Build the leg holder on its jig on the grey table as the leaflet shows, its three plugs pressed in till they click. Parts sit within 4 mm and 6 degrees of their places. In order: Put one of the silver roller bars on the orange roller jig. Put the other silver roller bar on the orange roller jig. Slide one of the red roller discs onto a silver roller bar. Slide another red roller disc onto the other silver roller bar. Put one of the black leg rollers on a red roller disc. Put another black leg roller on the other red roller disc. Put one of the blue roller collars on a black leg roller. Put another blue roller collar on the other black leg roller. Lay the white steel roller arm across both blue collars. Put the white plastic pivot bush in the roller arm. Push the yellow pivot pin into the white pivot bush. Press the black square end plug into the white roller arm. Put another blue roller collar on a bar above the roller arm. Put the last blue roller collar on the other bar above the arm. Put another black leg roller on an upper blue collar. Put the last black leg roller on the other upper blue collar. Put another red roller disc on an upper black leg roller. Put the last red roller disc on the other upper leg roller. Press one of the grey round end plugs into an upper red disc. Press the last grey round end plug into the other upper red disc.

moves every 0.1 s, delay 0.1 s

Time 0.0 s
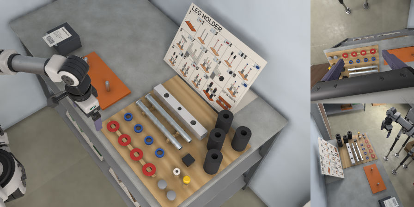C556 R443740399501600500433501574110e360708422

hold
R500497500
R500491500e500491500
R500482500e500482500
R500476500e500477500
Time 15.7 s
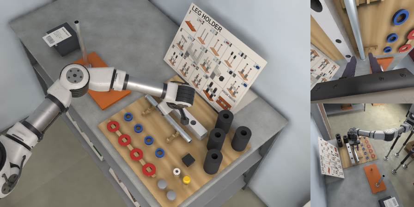C556 R507794442468584543424504436036e440724416

R504512499502503504500
hold
hold
hold
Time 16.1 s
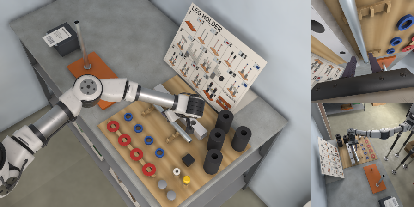C556 R509798441465581546421501438036e443727414

R499511498499500499500
R498522497
R498527498499500500500
R500523499
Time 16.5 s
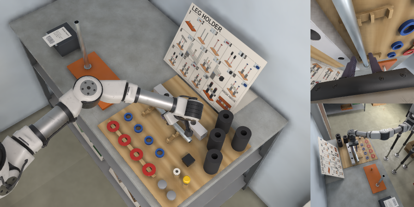C556 R508805440465582545421500438036e443730414

R500514500
hold
R500500500
R500499500500500500475
hold
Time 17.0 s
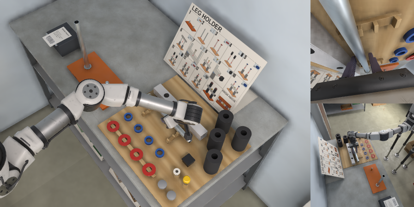C556 R508809440465582545421500438036e443732414

R500500500
hold
hold
hold
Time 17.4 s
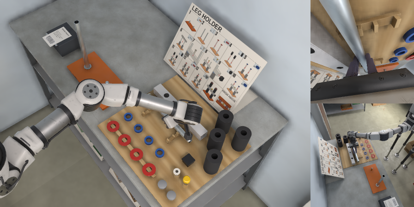C556 R508809440465582545421500438022e443732414

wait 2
R500488500
R499476500499499498500
R494466502496496492500e477481517
R487463505492493485500e459479528
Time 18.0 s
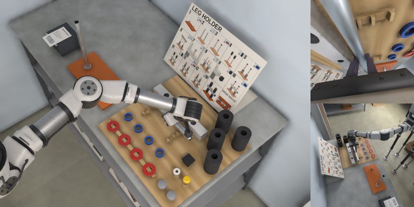C556 R508801440468585542423503437022e439728417

R477462509489490479500
R469463511488488477500
R462466511487488476500
R460468511487488476500
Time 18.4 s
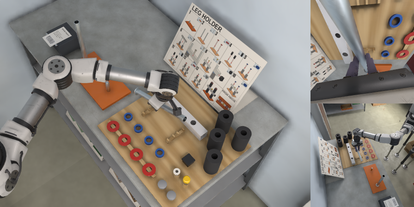C556 R496786444494597524436514424022e410720431

R459471511487488476500
R458472511487488476500
R457473511487488476500
R457473512487488476500e418529492
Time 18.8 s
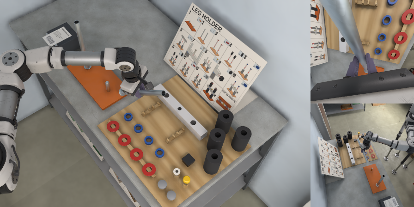C556 R478774449526596507457518412022e373723435

R456474513487488475500e424536485
R456475515487489475500e430539478
R457476518487489476500e440539474
R458478521487489476500
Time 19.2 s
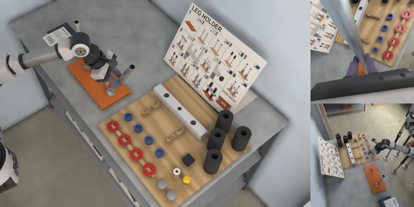C556 R460763455558581498478513403022e344739426

R463484525488489478500
R470490527490490481500
R482499524492493485500
R492505519495495490500
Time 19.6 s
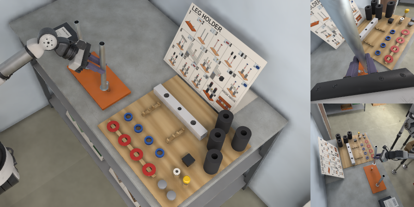C556 R447759466579561496494502400022e333755417

R498505511498498495500
R500502504499499498500
hold
R500500499500500500500
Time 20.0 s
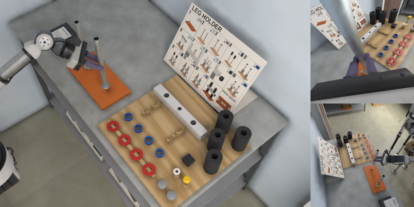C556 R446761469582557497497500400022e333758416

R500499501
R500500510
R501502518
R502505518501500499500
R501507514
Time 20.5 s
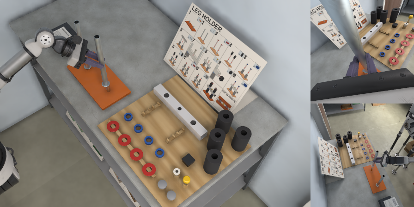C556 R447761473582557497496500400022e336758418

R500505507
R500502502
hold
hold
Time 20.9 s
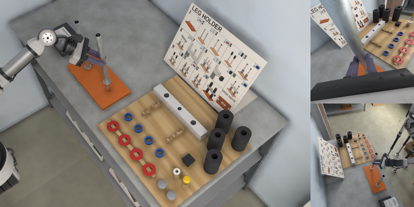C556 R447763476582557497496501400022e337759418

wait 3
R500501500
R500503500
R500504500
R499504500
R500504500
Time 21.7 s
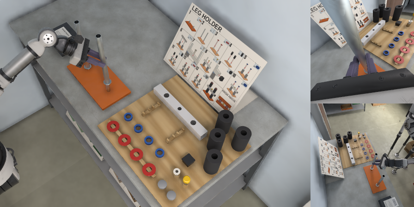C556 R447765476582557497496500400022e337759418

R500504500
hold
hold
hold
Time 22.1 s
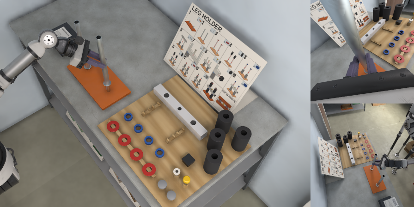C556 R447766476582557497496500400022e337760418

R500508500
R501518501
R501525501
R501524501500500499500
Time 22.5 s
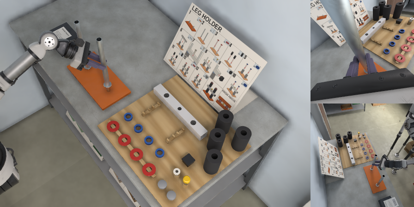C556 R447772476582557497496500400022e337763417

R500519500
R500512500
R500506500
hold
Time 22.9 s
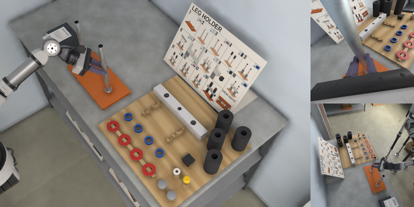C556 R447779476582557497496500400022e337767415

hold
hold
R501500500500500500514
hold
hold
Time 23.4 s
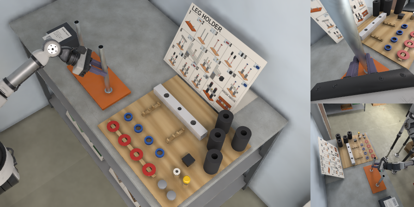C556 R447779476582557497496500400022e337767415

hold
hold
hold
hold
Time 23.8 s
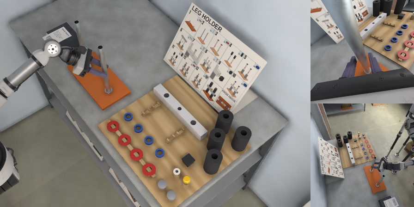C556 R447779476582557497496500400036e338767415

hold
R489496501
R478492500
R475491497500499500500
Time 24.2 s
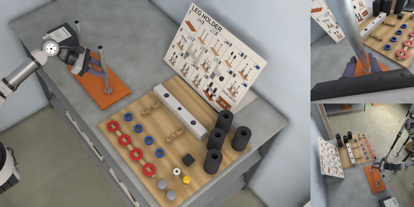C556 R443778476582556497496500400036e335767414

R480495491500498501500
R487501480500497502500
R494507469499496502500
R504513460499495503500
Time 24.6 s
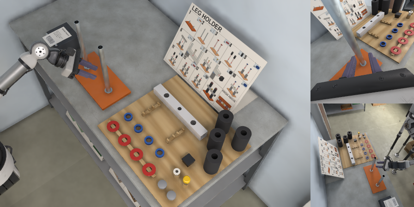C556 R437777468581558501501500400036e327768407

R513517455500494503500
R519519454500493503500
R522520456499493503530
R524522458499494503500
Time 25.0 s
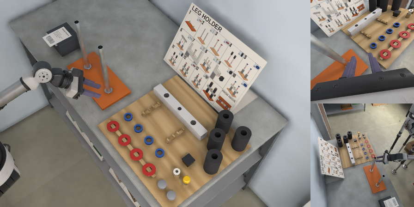C556 R444785449578562508511500401036e323771400

R525524460499494503500e506512498
R523526463500494504500e510517498
R520528467500494503500
R513526478500495502500
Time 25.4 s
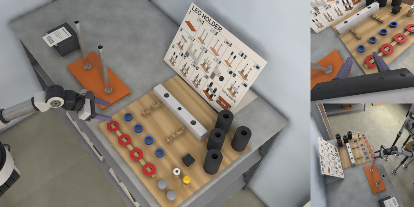C556 R454796434574565515520500402066e326778399

R506522488499497502500
R501513496
R500505499
hold
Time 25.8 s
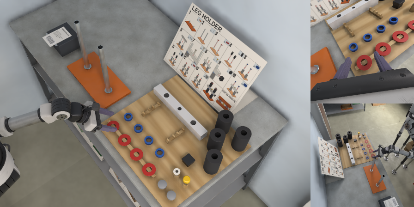C556 R455802431573567517523500403066e328782397

hold
R500507500
R500514500
R500517501
R500515500
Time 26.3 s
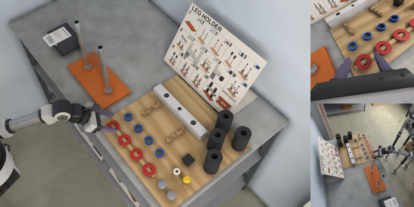C556 R455806431573567517523500403066e328783395

R500510499
hold
hold
R500500500501500501475
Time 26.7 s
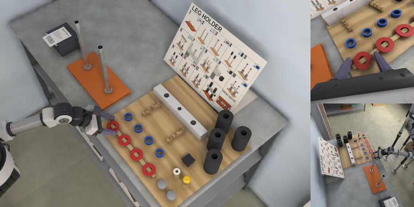C556 R455809431573567516522500403066e328784394

hold
R500500500500500500500
hold
hold
